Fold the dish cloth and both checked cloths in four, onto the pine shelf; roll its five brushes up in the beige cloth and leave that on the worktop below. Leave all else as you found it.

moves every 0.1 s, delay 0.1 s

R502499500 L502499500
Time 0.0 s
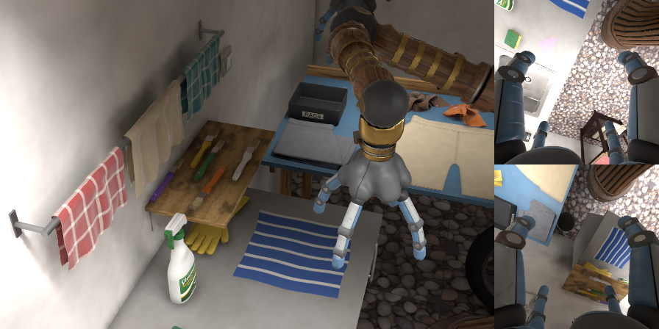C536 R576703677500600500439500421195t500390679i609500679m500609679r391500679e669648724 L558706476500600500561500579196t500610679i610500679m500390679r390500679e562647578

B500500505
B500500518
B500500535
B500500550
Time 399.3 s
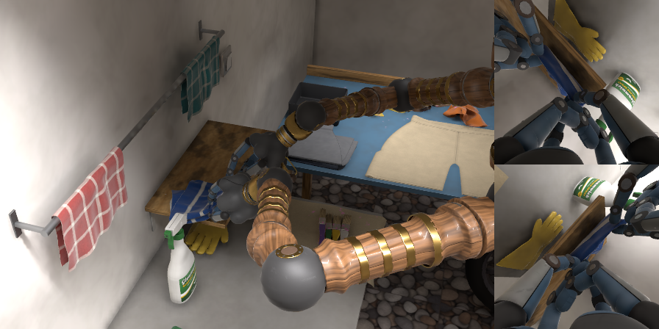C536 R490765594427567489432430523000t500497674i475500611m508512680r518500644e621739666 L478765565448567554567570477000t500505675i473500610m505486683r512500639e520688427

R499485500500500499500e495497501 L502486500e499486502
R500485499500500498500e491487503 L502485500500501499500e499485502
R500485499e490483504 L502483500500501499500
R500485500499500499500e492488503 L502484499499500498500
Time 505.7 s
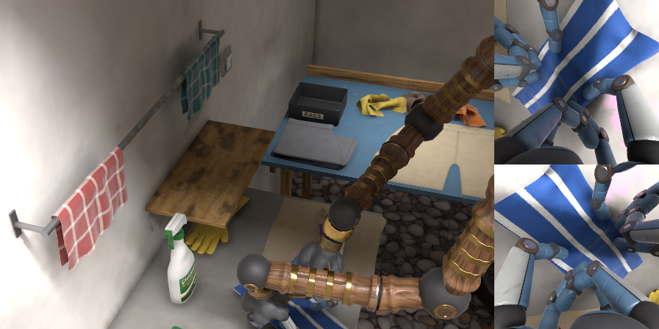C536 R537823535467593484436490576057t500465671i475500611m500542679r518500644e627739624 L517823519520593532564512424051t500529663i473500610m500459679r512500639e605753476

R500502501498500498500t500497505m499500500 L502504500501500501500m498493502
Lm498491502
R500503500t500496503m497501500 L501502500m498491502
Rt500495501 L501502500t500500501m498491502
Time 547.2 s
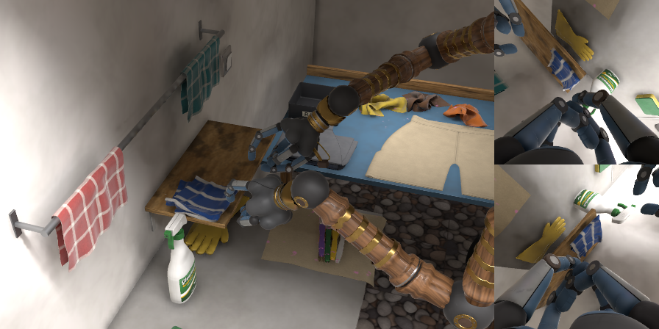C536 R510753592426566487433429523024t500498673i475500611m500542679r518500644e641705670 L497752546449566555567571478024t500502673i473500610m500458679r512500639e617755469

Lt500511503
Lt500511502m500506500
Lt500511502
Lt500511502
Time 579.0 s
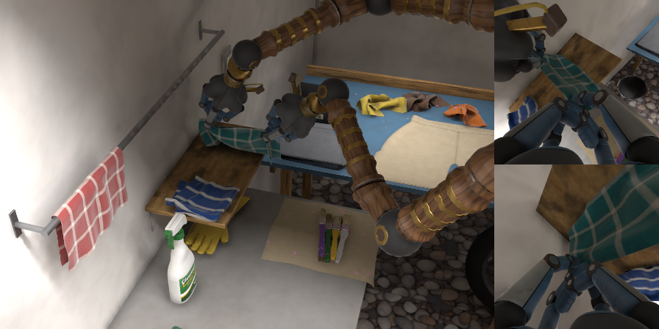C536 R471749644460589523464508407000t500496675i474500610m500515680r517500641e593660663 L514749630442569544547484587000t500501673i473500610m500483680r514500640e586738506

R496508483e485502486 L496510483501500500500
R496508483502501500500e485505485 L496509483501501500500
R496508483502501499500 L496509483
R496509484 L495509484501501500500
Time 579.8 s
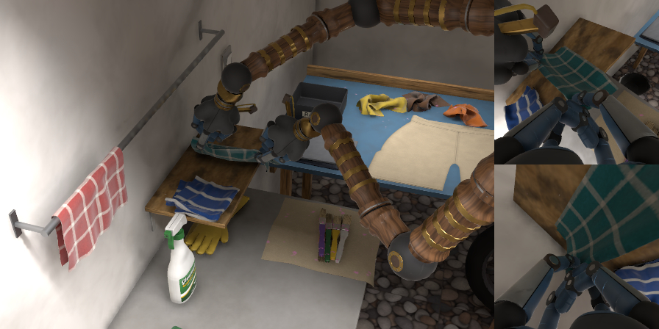C536 R466758631463589527463512408000t500496675i474500610m500515680r517500641e583664653 L510758617444568546548482586000t500501673i473500610m500483680r514500640e592745494

R497508487 L497509487
R497508488 L497509488
R498508488501500499500 L497508489500501500500
R499508489 L498508489
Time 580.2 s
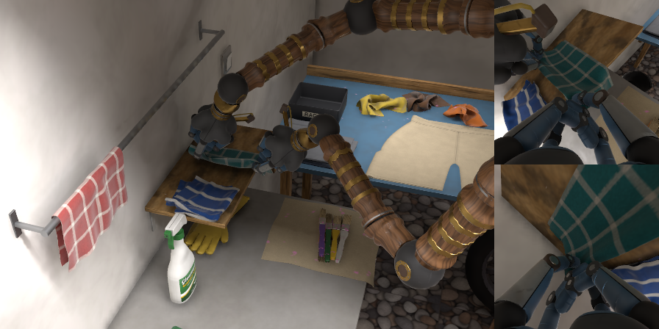C536 R465762626464589528462513408000t500496675i474500610m500515680r517500641e580667648 L508763612444568547549481585000t500501673i473500610m500483680r514500640e595747490

R498507489e490504486 L498507489
R498507491501501500500 L498507490501500500500
R499506491 L499507491
R499506492 L499507492
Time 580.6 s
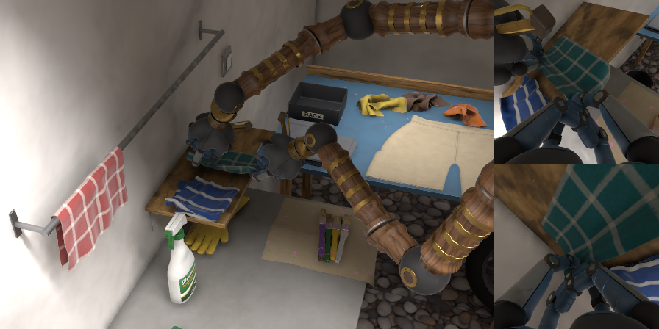C536 R463766622465589529462515409000t500496675i474500610m500515680r517500641e577669643 L506766608444568548549481585000t500501673i473500610m500483680r514500640e598748487

R499505493 L499505494
R500504493500500499500 L499505494
R500502495
hold
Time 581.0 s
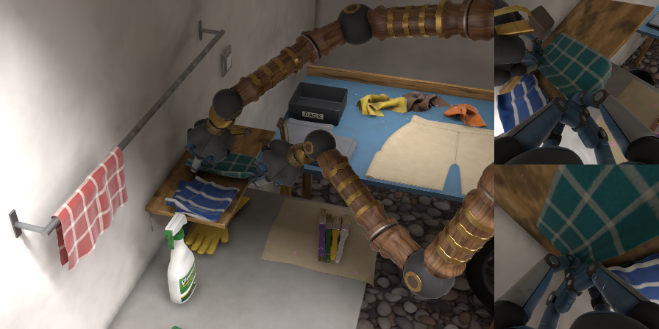C536 R462769619466589530462515409000t500496675i474500610m500515680r517500641e575670640 L506769605444568548549480585000t500501673i473500610m500483680r514500640e600749486

hold
hold
hold
hold
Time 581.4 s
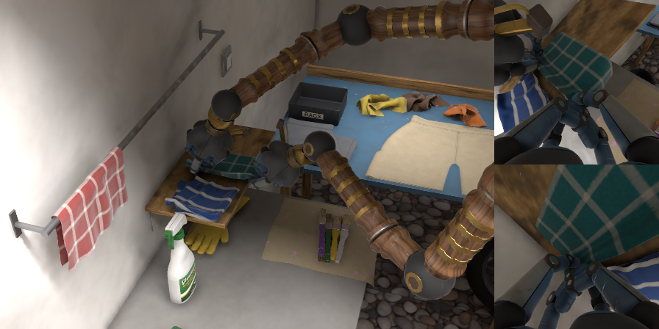C536 R462770618466589530462516409000t500496675i474500610m500515680r517500641e575671640 L505770604444568548549481585000t500501673i473500610m500483680r514500640e600749486

R501499500
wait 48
Lt500504503m500503498
Lt500511503m500494500
hold
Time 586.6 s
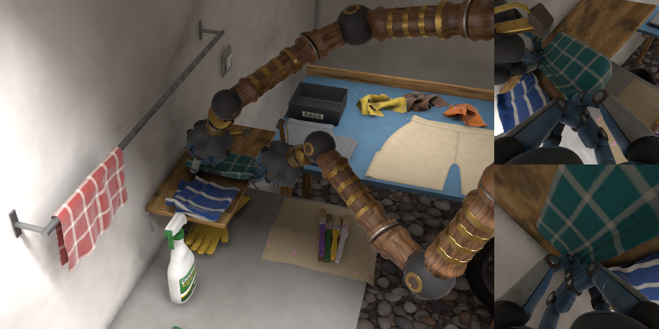C536 R462770618466589530462516409000t500496675i474500610m500515680r517500641e575671640 L505770604444568548549481585000t500501673i473500610m500483680r514500640e600749486

Lt500511503
Lt500511502m500494500
Lt500511502m500494500
Lt500511502m500494500
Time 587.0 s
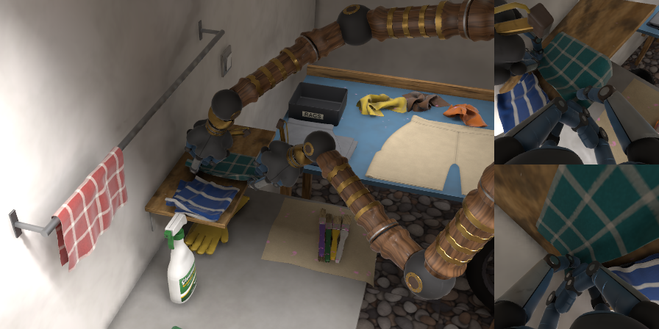C536 R462770618466589530462516409000t500496675i474500610m500515680r517500641e575671640 L505770604444568548549481585016t500514676i473500610m500478680r514500640e600749486

Lt500511501m500497499
Lt500511501
Lt500511500
Lt500511500
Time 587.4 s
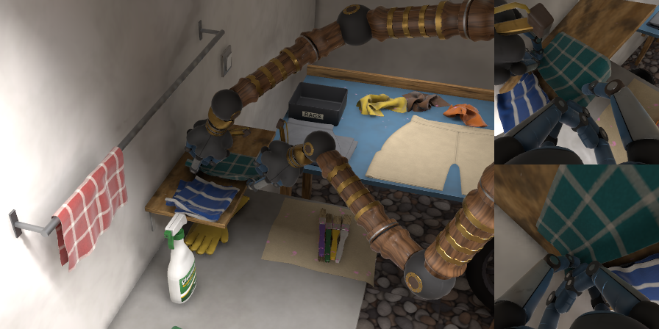C536 R462770618466589530462516409000t500496675i474500610m500515680r517500641e575671640 L505770604444568548549481585037t500529678i473500610m500473679r514500640e600749486

Lt500511500
Lt500510499
Rt500494501 Lt500510499
Rt500489503 Lt500505498
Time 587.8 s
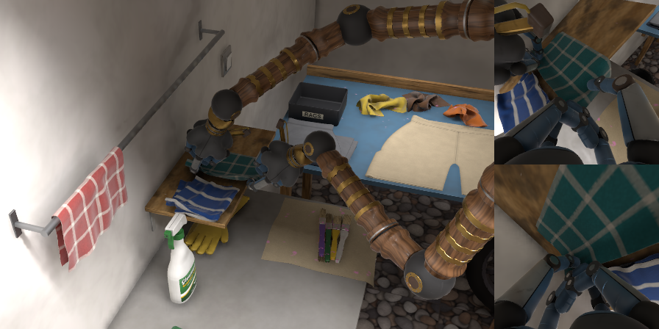C536 R462770618466589530462516409000t500496675i474500610m500515680r517500641e575671640 L505770604444568548549481585050t500543678i473500610m500473679r514500640e600749486

Lt500501498
Rt500489502
Rt500489502m500495497
Rt500489502
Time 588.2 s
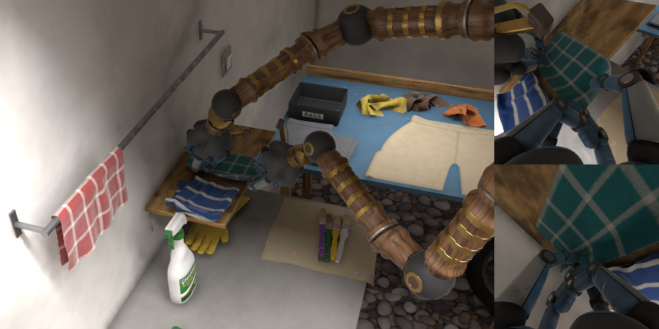C536 R462770618466589530462516409000t500485678i474500610m500505675r517500641e575671640 L505770604444568548549481585055t500547676i473500610m500473679r514500640e600749486

Rt500489501
Rt500489501
Rt500489500 Lt500501500
Rt500489500
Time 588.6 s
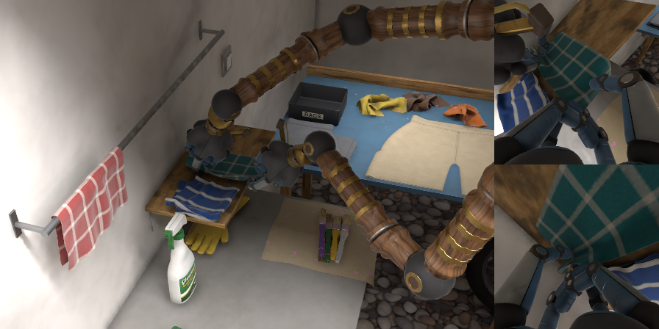C536 R462770618466589530462516409012t500470679i474500610m500502673r517500641e575671640 L505770604444568548549481585054t500546676i473500610m500473679r514500640e600749486

Rt500489500
Rt500489499
Rt500490499
R501498498t500493498 L501499498
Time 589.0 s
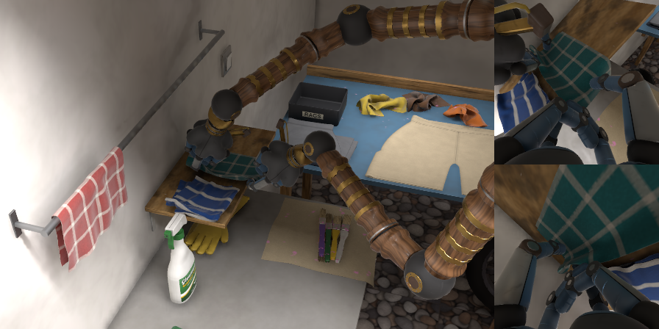C536 R462770618466589530462516409026t500456679i474500610m500502673r517500641e575671640 L505770604444568548549481585055t500547676i473500610m500473679r514500640e600749486

R501493496t500498498 L502499493
R500487493t500502497 L503498488
R500485494t500503498 L503498488500501501500
R500486495 L503497489499502502500
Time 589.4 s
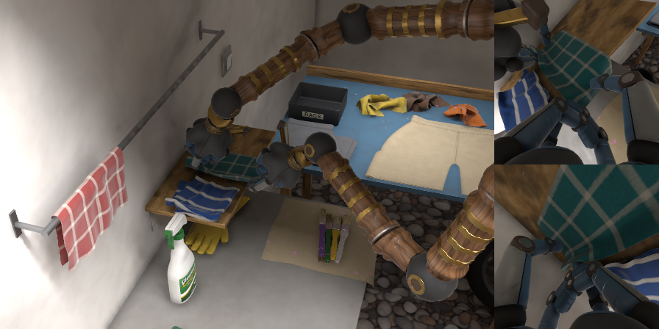C536 R462767617466589530462516409031t500451677i474500610m500502673r517500641e575669640 L506770602444568548549481585055t500547676i473500610m500473679r514500640e601750484

R501487498499501501500 L503498490498503503500
R502488499 L503499492497503504500
R502488499499500501500e500493502 L503499493496503505500
R503487498498500501500 L504499493496504506500
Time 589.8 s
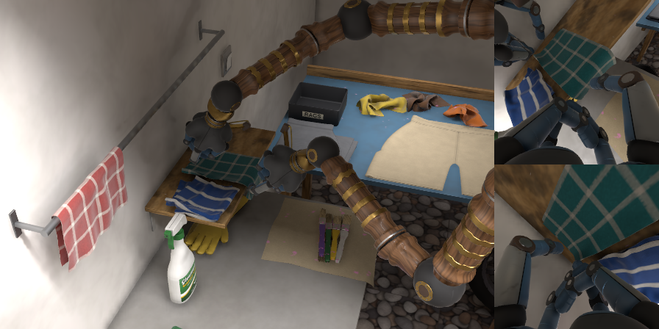C536 R462762616466589529461514409029t500453676i474500610m500502673r517500641e575667642 L507769598443567548554485583055t500547676i473500610m500473679r514500640e605751482

R504487498498501501500 L504498492496504506500
R505489498498501501500 L503498493496505506500
R504490498498501501500 L503499494496505506500
R504492498498501502500 L504500494496505507500
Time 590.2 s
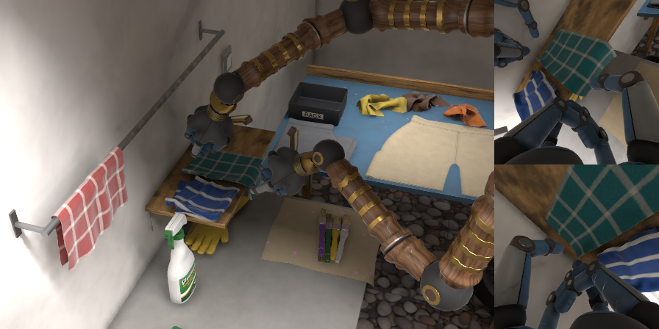C536 R463757616464589527460511409029t500453676i474500610m500502673r517500641e577664645 L508769595441565548560496580055t500547676i473500610m500473679r514500640e608752479

R506493498496502503500 L504499494495505507500
R508495500494503504500 L504499494495505507500
R511496502493503505500 L505500495495506508500
R514496505492503505500 L505500494495506508500
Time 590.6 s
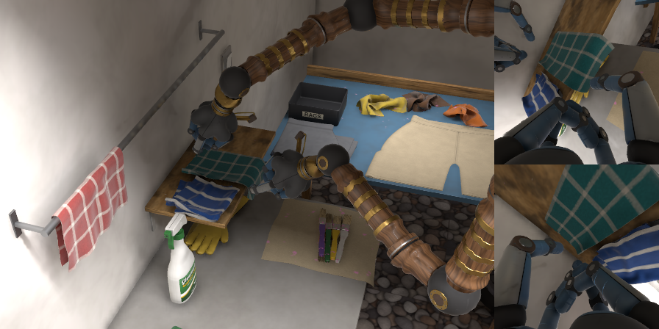C536 R465754616461589523456504410029t500453676i474500610m500502673r517500641e581665650 L509769593438562548566508575055t500547676i473500610m500473679r514500640e612753477

R517496507492503505500e523506522 L504500494495506508500
R519496509492503505500e526507523 L504500494495506508500
R521496511491504506500e530510524 L504500494494506509500
R524497512491504506500 L505501494494506509500
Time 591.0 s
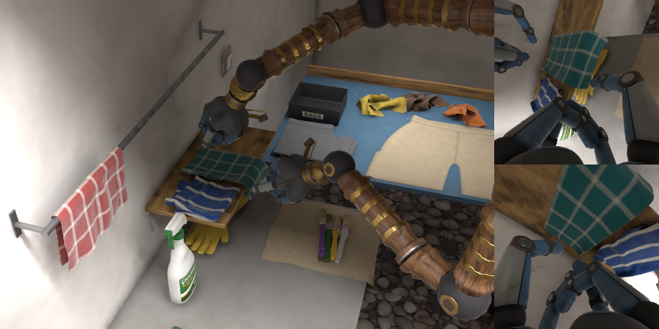C536 R472752619455588514452489413029t500453676i474500610m500502673r517500641e592667660 L511769591435558550571522567055t500547676i473500610m500473679r514500640e617753474

R527497513491504506500 L505501494494506509500
R528497514491504506500 L504500494494507509500
R528497515491503506500 L504501494494507509500
R529498514491503506500 L504501494495506509500
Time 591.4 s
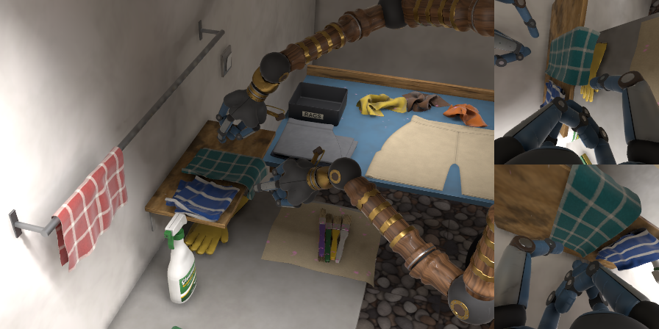C536 R483751625447585506448473419029t500453676i474500610m500502673r517500641e610673671 L512770589433554551573538556055t500547676i473500610m500473679r514500640e621754472

R529498514491504506500e543514515 L505502495495507509500
R529498513491504505500 L505502495494507509500
R528499512491504505500 L504501495494507509500
R527499511491504506500 L504501496494507509500
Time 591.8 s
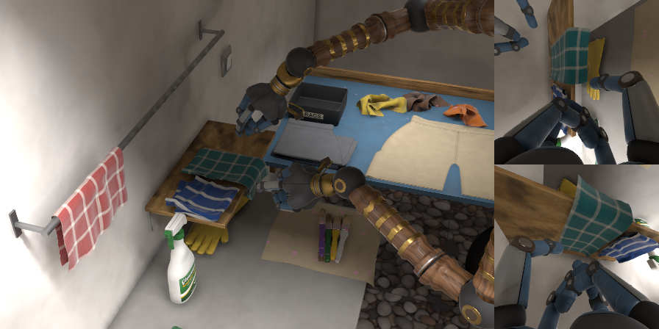C536 R495750631440580498447458427029t500453676i474500610m500502673r517500641e631680679 L514770588431549554572553544055t500547676i473500610m500473679r514500640e626754469

R525499508491503507500 L503501496494506509500
R523500506491503506500 L503502497494506509500
R521501503491504506500 L503502497494507509500
R519501501491504506500 L503502497494507509500
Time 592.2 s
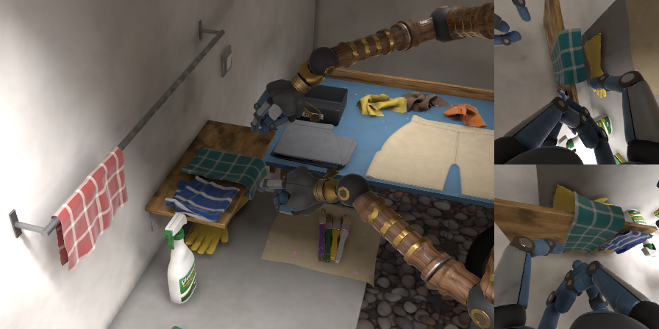C536 R505750635433573492448445435029t500453676i474500610m500502673r517500641e651689680 L515771587430545556568565533055t500547676i473500610m500473679r514500640e630754467

R518503500491504506500 L503502498495507509500
R517506500491504506500 L502502498495506508500
R517509499492503506500 L503502498494506508500
R516510500492503506500 L503502498494507508500
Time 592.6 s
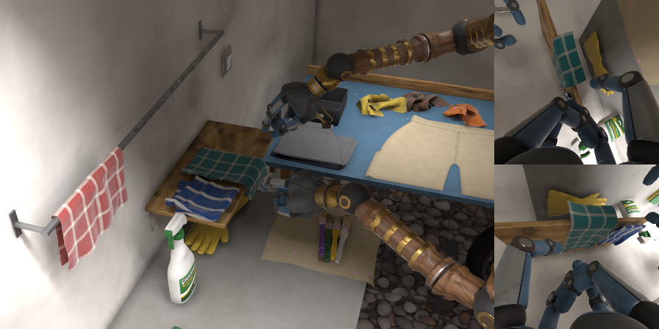C536 R514752636425564486450430449029t500453676i474500610m500502673r517500641e667699675 L516772586431540560561578518055t500547676i473500610m500473679r514500640e632754465

R515511499492504505500 L502502498495506508500
R515512499492504505500 L502502499495506508500
R514513499492503505500 L503502499495506508500
R514514499492503505500 L502502498495506507500
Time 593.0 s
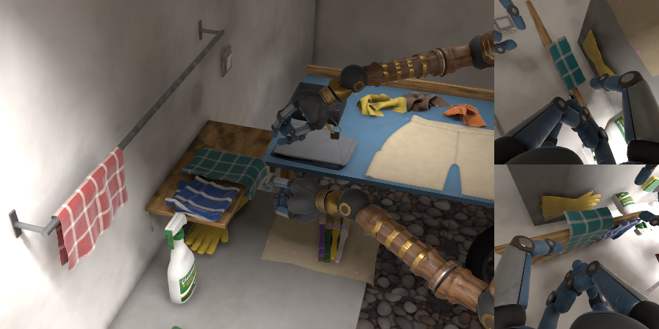C536 R520757636419556483454421461029t500453676i474500610m500502673r517500641e679707669 L517773587432537563551586505055t500547676i473500610m500473679r514500640e634754464

R513515498493503505500 L502503499495505507500
R512515498493503505500 L503503499496505507500
R512515498493503505500 L502502499496505507500
R512515498494503504500 L502501499496505506500
